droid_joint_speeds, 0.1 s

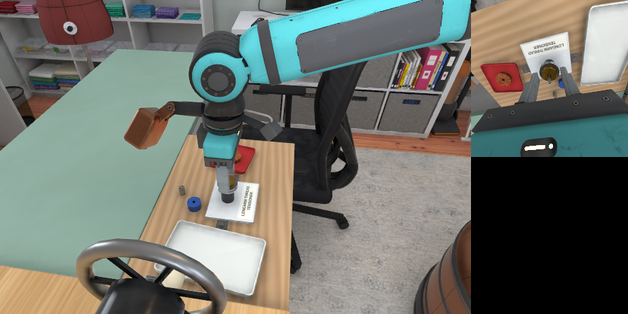R joints -28 28 77 0 75 8, 825 409 820, 0 0 -100, -35 94 1, 42. Camera 587 770 1242, 39 -65 -65, -87 -50 -2

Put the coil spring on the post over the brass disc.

[0.01, 0.02, -0.35, 0.00, 0.34, -0.01, 0.62]
